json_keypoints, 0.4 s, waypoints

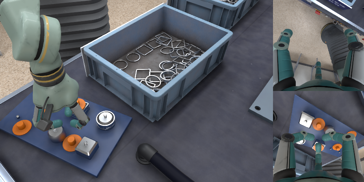R 25 -738 88, 1 0 -100, -76 65 0, 23, tips 0 -20 132, 16 9 132, -16 9 132. L 481 108 377, 0 0 -100, 0 -100 0, 142, tips 0 82 147, 71 -41 147, -71 -41 147. Base. Camera 117 -1097 546, 15 67 -73, 98 -21 0
{"right": {"points": [24.5, -738.5, 208.2, 41.5, -752.1, 88.2, 9.2, -724.3, 88.1], "thumb": [0.0, -20.4, 132.2], "index": [16.4, 9.4, 131.7], "middle": [-16.3, 9.1, 131.7]}, "left": {"points": [481.2, 107.4, 497.5, 481.0, 26.5, 377.4, 480.8, 188.6, 377.5], "thumb": [0.0, 82.0, 146.6], "index": [71.1, -41.1, 146.5], "middle": [-71.1, -41.1, 146.5]}, "base": [0.0, 0.0, 0.000]}

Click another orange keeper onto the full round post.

{"right": {"points": [-1.6, -746.8, 206.2, 12.2, -764.8, 86.2, -14.4, -728.6, 86.1], "thumb": [0.0, -21.0, 132.6], "index": [17.8, 10.3, 132.4], "middle": [-17.7, 10.1, 132.4]}, "left": {"points": [481.4, 107.6, 497.4, 481.3, 26.6, 377.4, 481.0, 188.7, 377.5]}}
